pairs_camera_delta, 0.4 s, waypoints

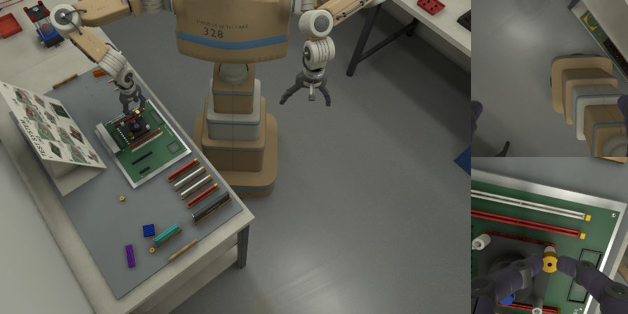R -401 -186 1575, 1 46 89, 69 -64 33, 10, tips 0 -13 146, 0 13 146. L 227 -178 1257, 1 47 88, -100 -4 3, 126, tips 0 75 146, 0 -74 147. Base. Camera 1388, 0 -47 -88

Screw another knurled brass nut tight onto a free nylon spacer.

R: position x=+0 y=-1 z=-2 rotation rx=+0.3 ry=+26.4 rz=+49.8 grip=-10 thumb thumb_x=+0 thumb_y=+24 thumb_z=-12 index index_x=+0 index_y=-30 index_z=-17 | L: position x=+0 y=-1 z=+0 rotation rx=-0.1 ry=+0.0 rz=+0.0 | base forward=+0 left=+0 turn_left=+0.0
